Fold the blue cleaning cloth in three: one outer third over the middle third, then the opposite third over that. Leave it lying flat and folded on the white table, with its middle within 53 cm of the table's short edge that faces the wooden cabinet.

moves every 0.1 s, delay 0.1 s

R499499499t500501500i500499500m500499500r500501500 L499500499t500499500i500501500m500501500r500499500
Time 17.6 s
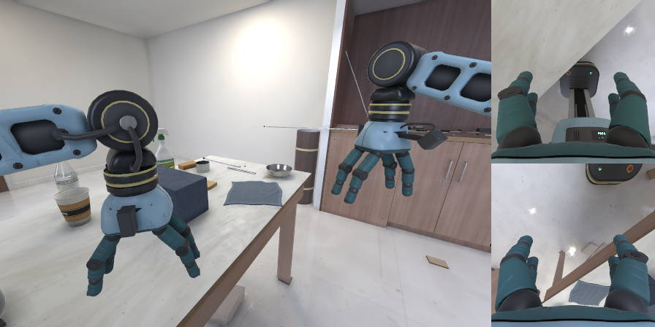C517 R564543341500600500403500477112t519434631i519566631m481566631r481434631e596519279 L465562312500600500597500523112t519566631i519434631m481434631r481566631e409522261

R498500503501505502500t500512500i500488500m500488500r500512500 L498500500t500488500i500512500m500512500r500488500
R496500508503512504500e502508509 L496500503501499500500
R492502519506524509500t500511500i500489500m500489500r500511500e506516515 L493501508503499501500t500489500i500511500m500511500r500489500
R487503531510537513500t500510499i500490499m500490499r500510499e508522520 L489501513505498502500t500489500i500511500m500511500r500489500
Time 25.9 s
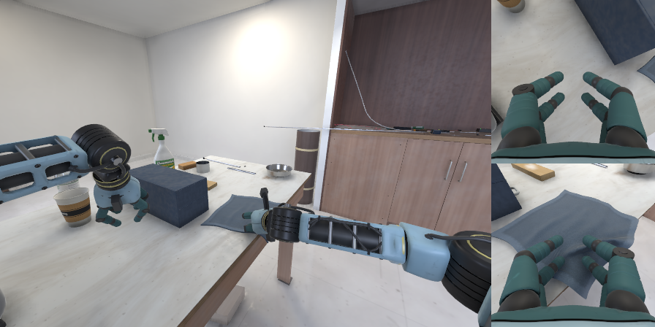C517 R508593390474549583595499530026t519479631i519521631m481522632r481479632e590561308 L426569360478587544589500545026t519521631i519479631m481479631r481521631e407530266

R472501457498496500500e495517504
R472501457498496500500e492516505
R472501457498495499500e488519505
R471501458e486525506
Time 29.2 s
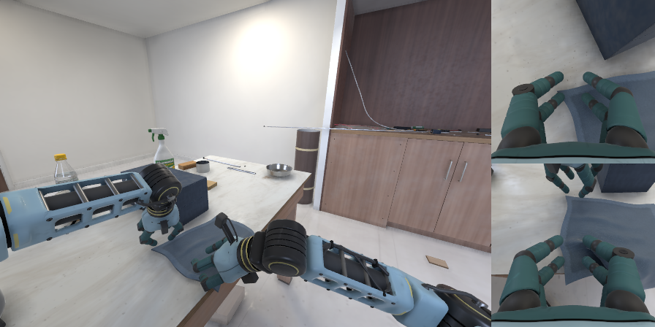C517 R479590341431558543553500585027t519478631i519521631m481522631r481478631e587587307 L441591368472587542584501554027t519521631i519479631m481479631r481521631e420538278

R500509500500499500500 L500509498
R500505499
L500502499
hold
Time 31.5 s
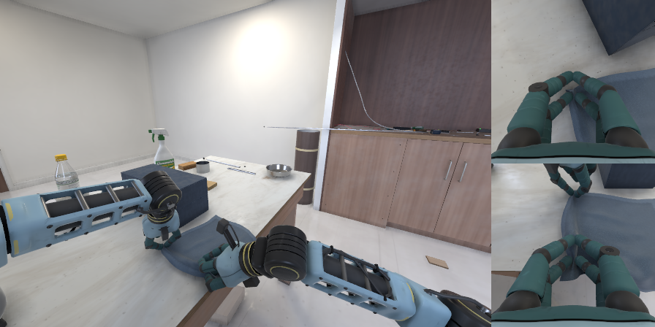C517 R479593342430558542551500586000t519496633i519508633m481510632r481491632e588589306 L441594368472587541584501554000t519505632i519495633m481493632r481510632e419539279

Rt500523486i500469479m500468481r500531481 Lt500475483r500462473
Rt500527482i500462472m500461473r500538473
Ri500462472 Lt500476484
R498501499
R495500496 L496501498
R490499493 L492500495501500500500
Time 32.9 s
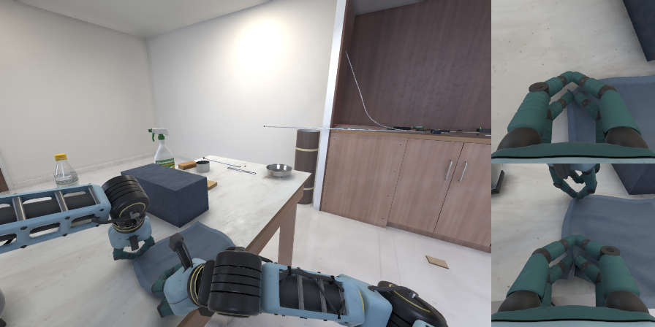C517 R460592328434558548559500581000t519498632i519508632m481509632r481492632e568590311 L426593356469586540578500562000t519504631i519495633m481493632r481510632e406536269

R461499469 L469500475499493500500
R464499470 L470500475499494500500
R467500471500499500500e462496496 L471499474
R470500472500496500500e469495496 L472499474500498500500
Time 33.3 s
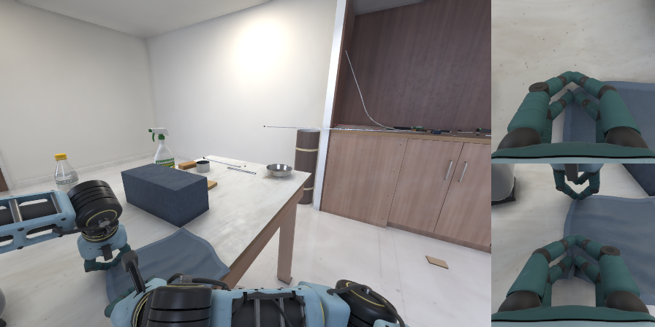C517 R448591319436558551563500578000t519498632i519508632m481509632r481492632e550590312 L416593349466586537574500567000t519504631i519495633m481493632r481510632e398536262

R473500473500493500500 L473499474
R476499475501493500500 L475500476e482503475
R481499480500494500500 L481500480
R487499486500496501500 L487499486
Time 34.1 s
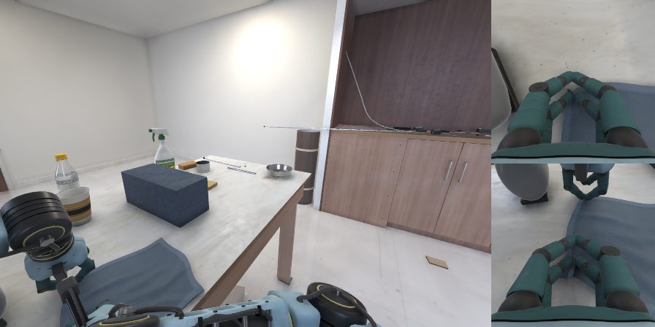C517 R435592306432557545555500583000t519498632i519508632m481509632r481492632e537588309 L403593337466586537573499569000t519504631i519495633m481493632r481510632e388538248

R501499499
hold
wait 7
L501499499500503500500
R501499499500499500500 L501498500500506500500
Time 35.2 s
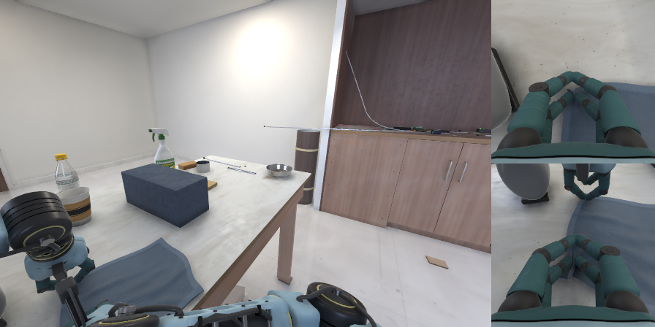C517 R434592306432558544555500584000t519498632i519508632m481509632r481492632e537588309 L403593337466587537573500569000t519504631i519495633m481493632r481510632e388537248

R502498499500498500500 L501497500500509500500
R502497499501497500500 L501497500500510500500
R503497500501499501500 L502497499500503500500
R503496500 L502496499500495500500
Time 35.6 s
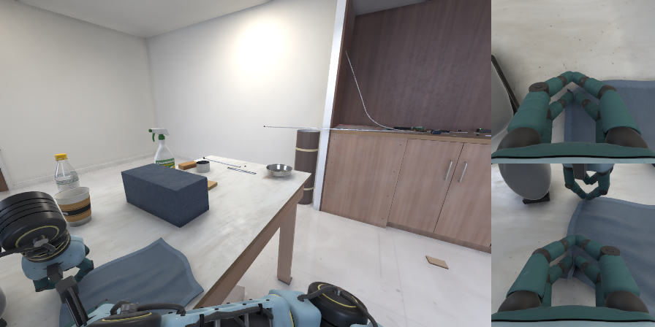C517 R435591306431558543553500585000t519498632i519508632m481509632r481492632e538588310 L403592337469587539578500562000t519504631i519495633m481493632r481510632e387538247

R505492501500503500500 L503492500500490501500
R508486503500503500500 L505486503500490501500
R512480507500504500500 L508481507
R516478512500505500500 L513479512500497500500
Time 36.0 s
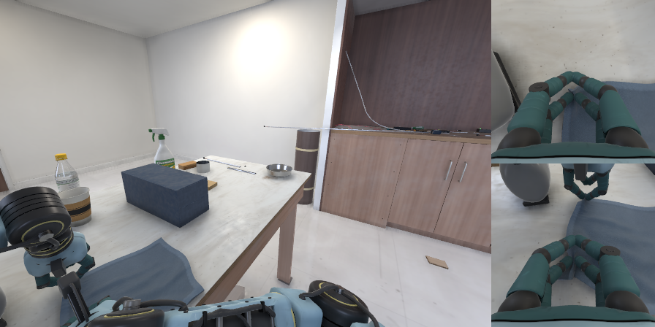C517 R436589306431557545554500584000t519498632i519508632m481509632r481492632e538587310 L403590337466587537574500568000t519504631i519495633m481493632r481510632e389537248

R520480517500506500500e511490506 L518482516
R523486519500506500500e515492506 L521487519
R524494521500507500500 L522495520
R523502520500506500500 L521501519
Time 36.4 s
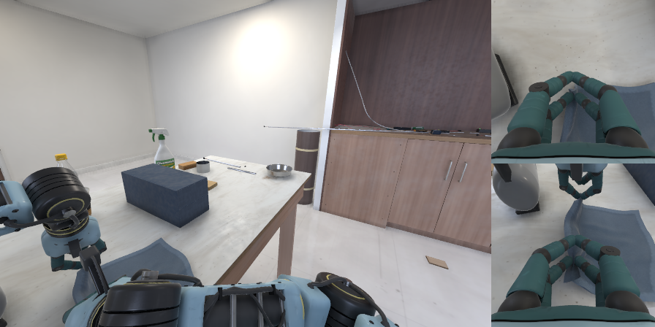C517 R442583312434557549560500580000t519498632i519508632m481509632r481492632e541584312 L408584343465587535572500570000t519504631i519495633m481493632r481510632e394534254

R519510517500505500500 L518509515
R515515512500504500500 L514513511
R510515507500503500500 L509513507
R506511504 L505509504501501500500
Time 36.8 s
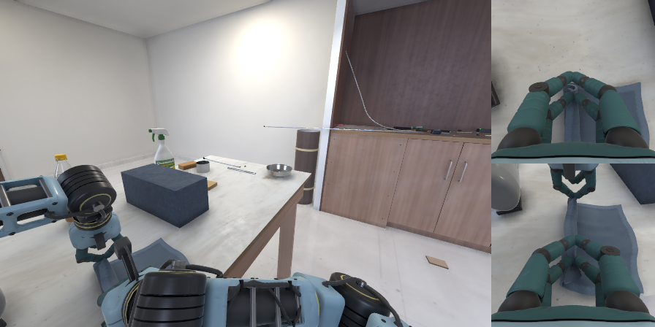C517 R448585318437557553564500576000t519498632i519508632m481509632r481492632e547587312 L414586348465587535572501570000t519504631i519495633m481493632r481510632e399534261

R503507501 L503505501
L502502500500501500500
L501500499
hold
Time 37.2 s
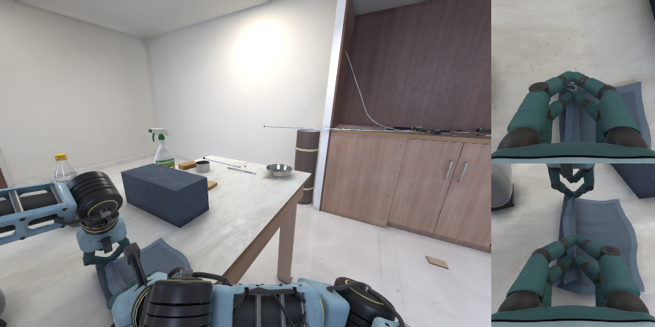C517 R450588319438557554566500575000t519498632i519508632m481509632r481492632e549589312 L416589350465587536572500569000t519504631i519495633m481493632r481510632e399535262

hold
hold
hold
R501498499
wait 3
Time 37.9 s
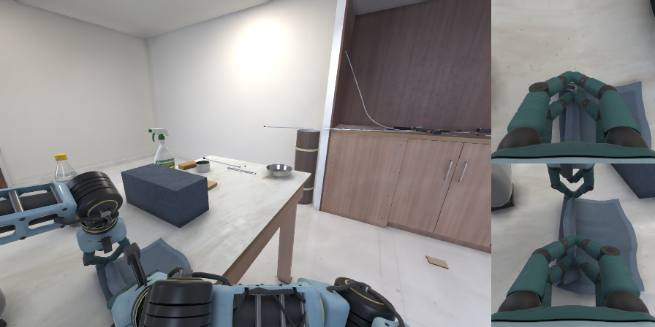C517 R450588319438557554566500575000t519498632i519508632m481509632r481492632e549588312 L416589350466587536573500569000t519504631i519495633m481493632r481510632e399535262

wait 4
Rt500525483i500463472r500537473 Lt500476485i500539470
Rt500517488i500471480m500471481r500528481 Lt500484489i500530478m500529480r500471481
Rt500498496i500492493m500492493r500507493 Lt500501497i500507492m500507493r500491494
Rt500486499i500511498m500509499r500489499 Lt500515500i500487498m500488499r500509499
Rt500484500i500514499m500513499r500486499 Lt500516501i500483499m500485499r500512500
Rt500485501i500514501m500515500r500485500 Lm500484500r500515501
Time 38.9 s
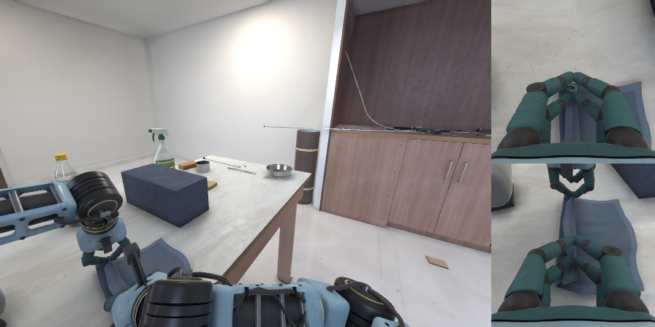C517 R450588319438557554566500575000t519493630i519507630m481510630r481491630e549588312 L416589350466587536573500569000t519508629i519494630m481491631r481510630e399535262

Rt500491501m500509501r500491501 Lm500491501r500509501
Rm500503501r500497501 Lm500497500r500503500
Li500499500
Rm500499500r500501500 Lr500499500
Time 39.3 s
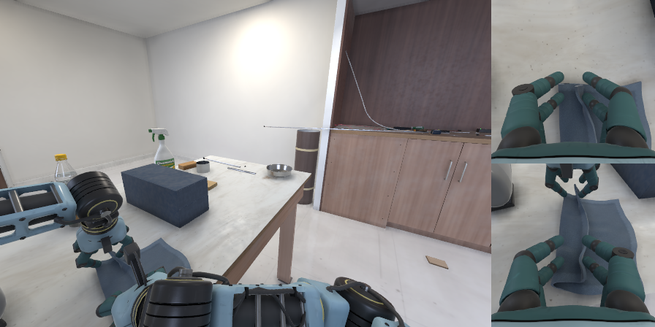C517 R450588319438557554566500575025t519479631i519520631m481523631r481477631e549588312 L416589350466587536573500569026t519521631i519479631m481478631r481522631e399535262

hold
R501497499 L501497499
R501494499 L501494499
R501488499 L501487499
R502482500 L502482500e505493499
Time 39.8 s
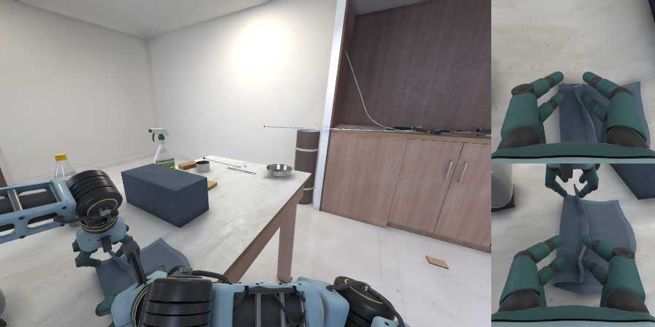C517 R450587319438558554566500575026t519479631i519521631m481521631r481478631e549588312 L416588350466587536573500569026t519521631i519479631m481478631r481522631e399535262

R507480503500501500500 L507480504500501500500e509493503
R514483507500502500500e508490504 L514483509500503500500e514494508
R525489515501503500500 L526489519500505500500
R536496522501504500500 L537496527500507500500
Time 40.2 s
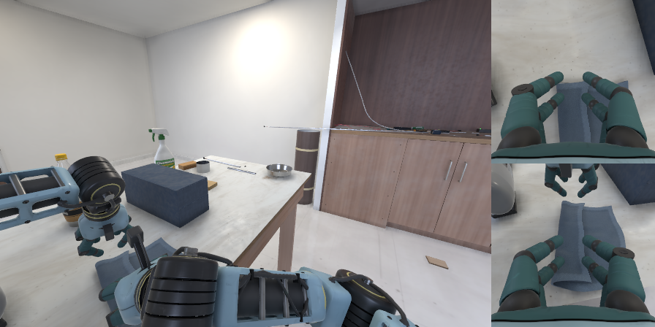C517 R453581321439558555567500574026t519479631i519521631m481521631r481478631e549585313 L418582352466587537574500567026t519521631i519479631m481478631r481522631e402532263

R543501526500505500500 L544500533501509500500
R545503527500505500500 L546503533501510500500
R538503522500505500500e537505496 L539503528501509500500
R529502517e529502496 L529502521501507500500
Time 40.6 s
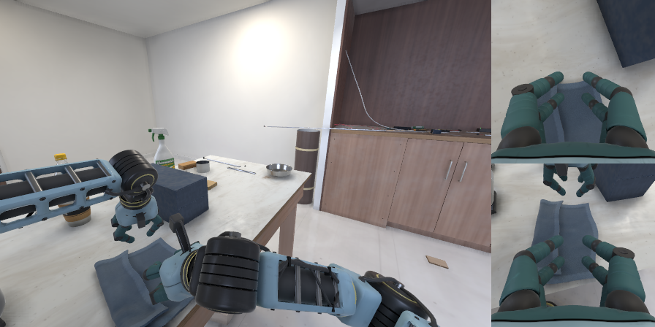C517 R466581330442557558570500571026t519479631i519521631m481521631r481478631e561586313 L432582363470587540580500560026t519521631i519479631m481478631r481522631e412533271

R517501509e519499498 L517501512
Re508500499
hold
hold
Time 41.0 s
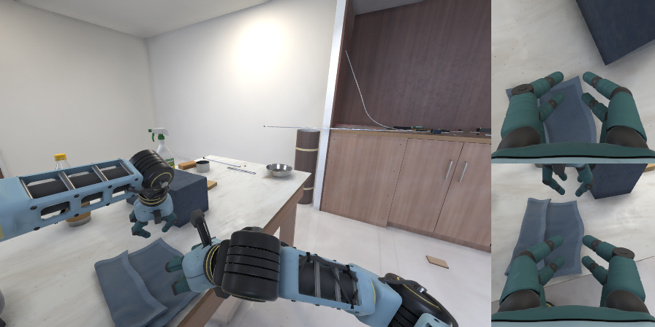C517 R472581333443557559572500569026t519479631i519521631m481521631r481478631e569587312 L438582367472587541583500556026t519521631i519479631m481478631r481522631e419535276

hold
R500500500
R500502500 L500502500
R499507500 L499506501
R498514501500499500500 L498513502
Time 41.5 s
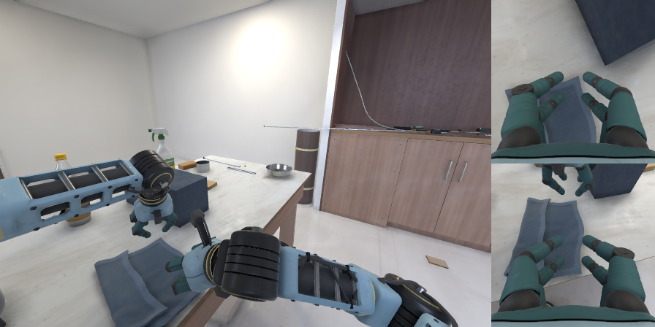C517 R472582333443557559572500569026t519479631i519521631m481521631r481478631e569587312 L438583368472587542583500556026t519521631i519479631m481478631r481522631e419535276

R498522501500498500500 L496520504
R498525502 L496524504
R498523501500498500500 L497522503
R499518500 L499517501
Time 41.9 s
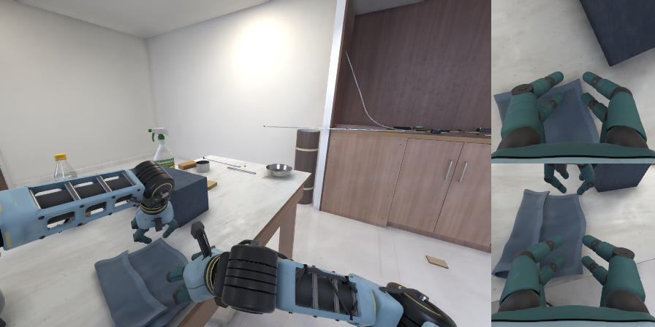C517 R471588334442557558571500570026t519479631i519521631m481521631r481478631e571591311 L437589369472587541583500556026t519521631i519479631m481478631r481522631e418538277

R500512499 L500511500
R500507499 L500506499
L500503499
L500501499500499500500
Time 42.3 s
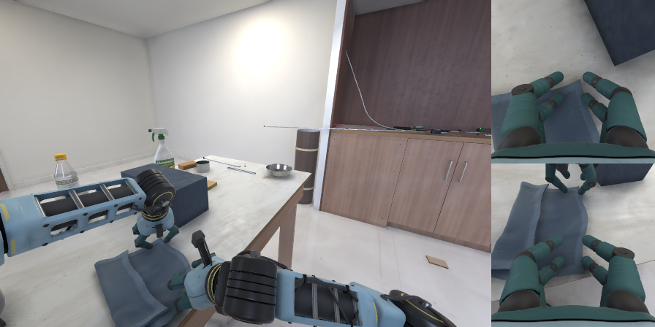C517 R471593334442557558570500571026t519479631i519521631m481521631r481478631e572593309 L437594370472587542583500556026t519521631i519479631m481478631r481522631e418540278

R500501499
hold
Rr500500501
Rt500505500i500496500m500495500r500504500 Lt500495500i500504500m500504500r500495500
hold
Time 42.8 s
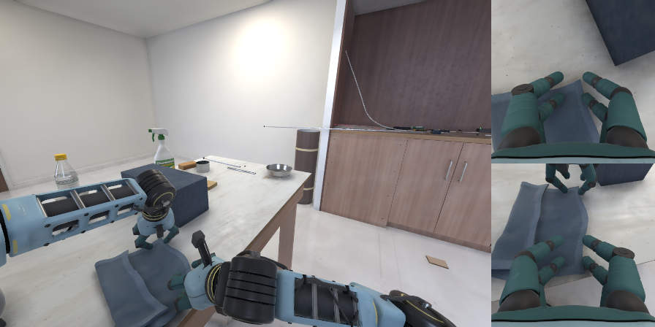C517 R471593334442557558570500571026t519479631i519521631m481521631r481479631e572593309 L437594370472587541582500557026t519521631i519479631m481478631r481522631e418540279

Rt500505500i500496500m500495500r500505500 Lt500495500i500504500m500504500r500495500
Rt500505500i500496500m500495500r500505500 Lt500495500i500504500m500504500r500495500
Rt500505500i500496500m500495500 Lt500495500i500504500m500504500r500495500
Rt500505500i500496500m500495500r500505500 Lt500495500i500504500m500504500r500495500
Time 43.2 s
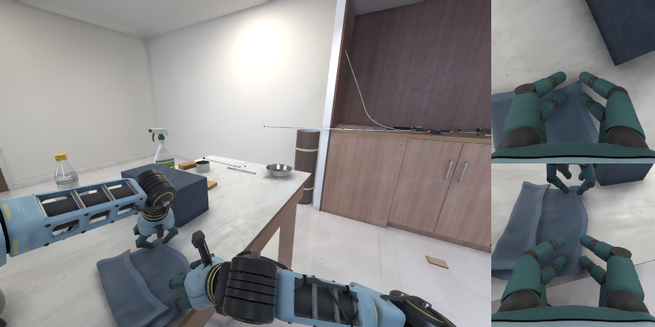C517 R471593334441557557570500571016t519484631i519517631m481517631r481482631e572593310 L437594370472587541583500556017t519516631i519483631m481482631r481517631e418540279

Rt500505500i500496500m500495500r500505500 Lt500495500i500504500m500504500r500495500
Rt500505500i500496500m500495500r500505500 Lt500495500i500504500m500504500r500495500
Rt500505500i500496500m500494500r500505500 Lt500495500i500504500m500504500r500495500
Rt500505500i500496500m500494499r500505500 Lt500495500i500504500m500499500r500495500
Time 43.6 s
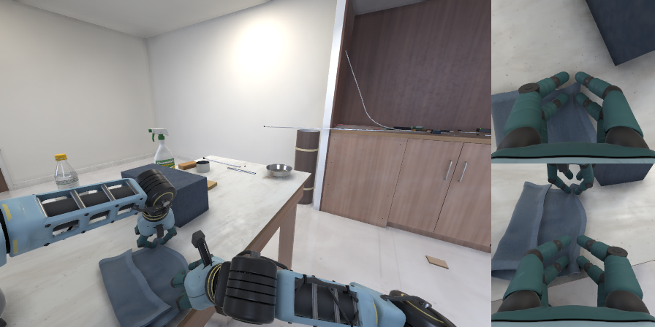C517 R471593334441557557570500571006t519491631i519512631m481512632r481486631e572593310 L437594370472587541583500556006t519509631i519487631m481486631r481511631e418540279

Rt500505500i500496500m500493499r500506499 L499501500t500495500i500504500r500495500
Rt500505500i500496500m500492499r500501499 Lt500494500i500504500r500495500
Rt500505500i500501500m500497499 L499502500i500502501r500494500
Rt500506497i500491496m500487494r500512495 Li500499500r500494500
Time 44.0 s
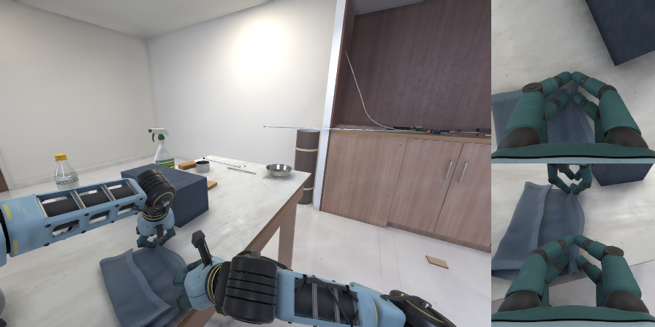C517 R471593334441557557570500571000t519496631i519509631m481511633r481486632e572593310 L437594370472587541583500556000t519504632i519490631m481486630r481507631e418540279

R499502500t500514491i500478488m500475486r500526488 Lt500496498i500505498m500503500r500495498
Rt500521486i500466479m500464476r500537479 Lt500488494i500518492m500515495r500485492
Rt500523484i500464475m500465474r500537476 Lt500481488i500530483m500528486r500474482
Rt500522485 Lt500475483i500537474m500536478r500466473
